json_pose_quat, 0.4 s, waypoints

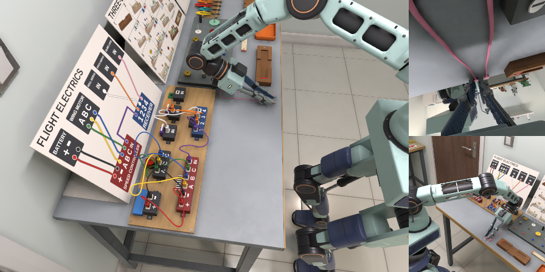R 361 -223 22, -85 3 -53, -4 -100 0, 11. Base. Camera 478 473 764, 8 -57 -82, -99 -13 -1
{"arm": {"position": [0.361, -0.223, 0.022], "rotation": [0.010, -0.875, 0.017, 0.484], "gripper": 0.011}, "base": [0.000, 0.000, 0.000]}

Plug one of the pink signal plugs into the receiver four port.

{"arm": {"position": [0.363, -0.222, 0.026], "rotation": [0.010, -0.877, 0.013, 0.479], "gripper": 0.000}}
